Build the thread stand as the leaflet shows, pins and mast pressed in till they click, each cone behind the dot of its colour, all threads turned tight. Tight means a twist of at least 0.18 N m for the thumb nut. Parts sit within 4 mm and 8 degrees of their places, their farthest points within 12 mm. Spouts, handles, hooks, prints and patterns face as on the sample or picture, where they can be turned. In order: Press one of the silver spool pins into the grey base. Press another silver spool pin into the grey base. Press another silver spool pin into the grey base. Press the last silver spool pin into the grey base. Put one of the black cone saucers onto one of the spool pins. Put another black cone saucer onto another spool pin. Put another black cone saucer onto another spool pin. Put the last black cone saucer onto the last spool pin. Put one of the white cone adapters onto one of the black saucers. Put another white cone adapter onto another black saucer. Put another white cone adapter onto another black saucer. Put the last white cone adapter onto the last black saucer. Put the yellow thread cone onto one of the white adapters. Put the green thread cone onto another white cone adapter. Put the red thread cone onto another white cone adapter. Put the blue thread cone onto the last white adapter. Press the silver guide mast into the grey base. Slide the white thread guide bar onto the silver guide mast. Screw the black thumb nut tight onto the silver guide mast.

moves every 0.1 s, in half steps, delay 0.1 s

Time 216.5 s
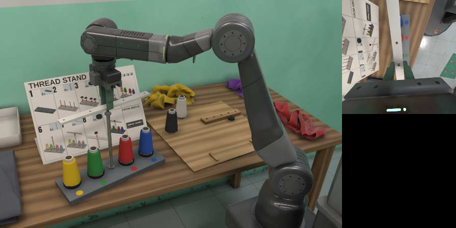C530 R452629483500600500565500424024e539560452

R504510502
R503508499
R503510499
R503510499
R502508501
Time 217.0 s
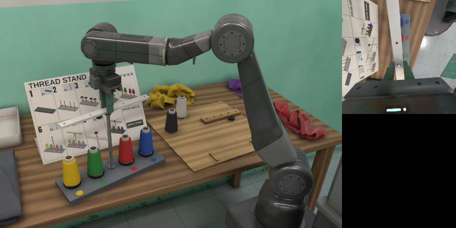C530 R452632483500600500565500424024e538561452

R503504499
hold
R503500499
hold
hold
R503500499500500500514
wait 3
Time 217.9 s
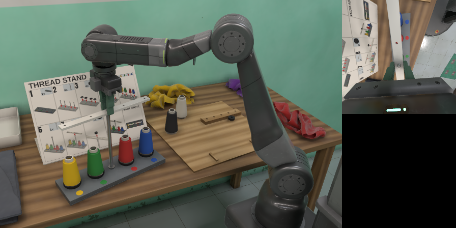C530 R452634483500600500565500424024e538561452

hold
hold
R502490501500500500508
R502474501
R513454509500496500500
